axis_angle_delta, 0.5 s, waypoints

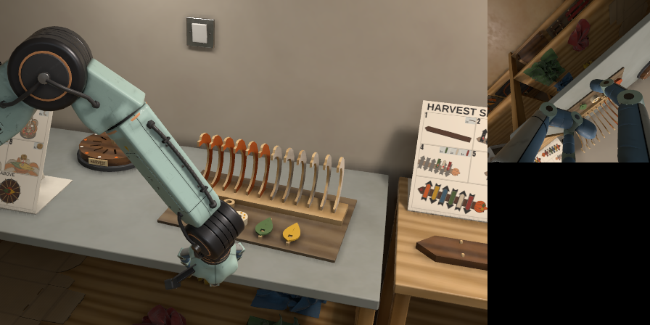R 440 -314 98, 46 36 -81, 58 57 58, 63, tips 0 28 102, 40 23 147, -40 23 147. Base. Camera -316 -888 831, 74 50 -45, 57 -82 3

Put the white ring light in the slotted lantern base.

position: 2.0 -0.1 -3.2; rotation: 0.73 -0.27 -0.63 6.8; gripper: 6.3; thumb: 0.0 0.0 -0.1; index: 0.0 0.0 0.0; middle: 0.0 0.0 0.0
